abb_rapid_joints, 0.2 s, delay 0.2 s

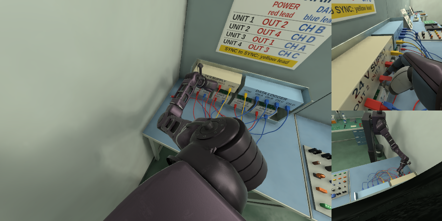R joints 37 8 69 89 -71 -63 106, 285 -639 1033, 23 -71 -67, -95 -31 0, 0, tips 8 34 102, 13 52 105, 5 38 53, -9 36 47, -18 35 43. Torso joints 816. Base. Head -45 55. Camera 101 -53 1526, 41 -40 -82, -71 -71 0
MoveAbsJ [36.8,7.6,69.5,88.8,-71.4,-62.8,106.2], vmax, fine, tool0;
g_MoveTo 0.0;
Set_thumb [7.6,33.6,101.8];
Set_index [13.0,51.9,105.5];
Set_middle [5.4,37.7,52.7];
Set_ring [-8.6,36.5,46.8];
Set_little [-18.2,34.9,42.5];
Set_torso [815.7];
Set_base [0.0,0.0,0.0];
Set_head [-44.9,55.1];

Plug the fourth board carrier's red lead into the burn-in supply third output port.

MoveAbsJ [37.2,7.9,69.1,87.5,-71.9,-62.8,107.0], vmax, fine, tool0;
Set_thumb [17.6,62.3,84.9];
Set_index [21.1,15.7,83.4];
Set_middle [5.4,38.0,53.5];
Set_ring [-8.7,36.7,46.5];
Set_little [-18.1,35.1,43.3];
Set_base [-0.2,0.2,-0.1];
Set_head [-44.8,55.0];
